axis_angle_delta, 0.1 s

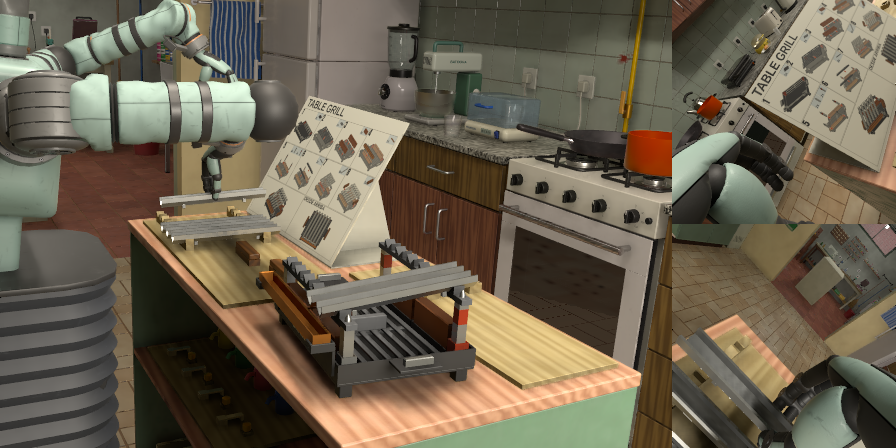R 413 116 969, 0 0 -100, 1 100 0, 16, tips 13 26 104, 17 55 105, 3 55 105. L 509 371 1117, 0 -1 -100, -90 44 0, 40, tips 13 -13 104, 18 -65 105, 3 -66 105. Base. Camera -73 -1350 1340, 44 86 -27, 89 -45 4

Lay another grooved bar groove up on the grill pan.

right position: 0.2 -4.9 1.0; rotation: -0.49 -0.59 -0.64 0.8; gripper: 0.2; thumb: 0.1 1.0 -0.3; index: 0.0 -0.7 -0.2; middle: 0.0 -0.3 -0.1
left position: 0.0 -0.1 0.0; gripper: 4.0; thumb: 0.0 0.0 0.0; index: 0.0 0.0 0.0; middle: 0.0 0.0 0.0
base: 0.0 0.0 0.0
